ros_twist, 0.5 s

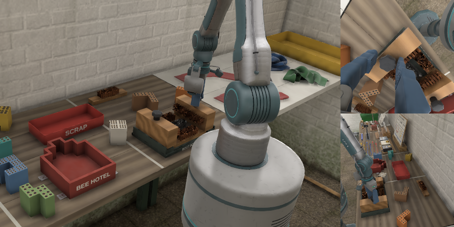R 387 -165 126, -1 0 -100, -53 85 1, 48. Base. Camera -560 900 843, 62 -62 -48, -66 -75 11

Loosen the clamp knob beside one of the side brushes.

twist: {linear: {x: 0.047, y: -0.004, z: 0.002}, angular: {x: -0.01, y: 0.02, z: -2.24}}
gripper: {position: 0.049}
cmd_vel: {linear: {x: 0.000, y: 0.000}, angular: {z: 0.000}}
